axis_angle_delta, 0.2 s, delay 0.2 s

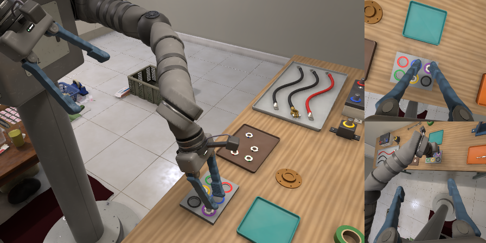R 390 -178 333, 50 35 -79, 5 -92 -38, 124. L 666 -149 45, 37 -5 -93, -16 -99 -1, 25. Camera 754 -587 613, -29 74 -60, 94 35 -1

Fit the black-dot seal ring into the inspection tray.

right position: 0.0 0.0 0.0; rotation: -0.84 0.41 -0.35 0.1
left position: 2.2 7.7 1.8; rotation: -0.20 -0.92 -0.33 15.1; gripper: 3.0
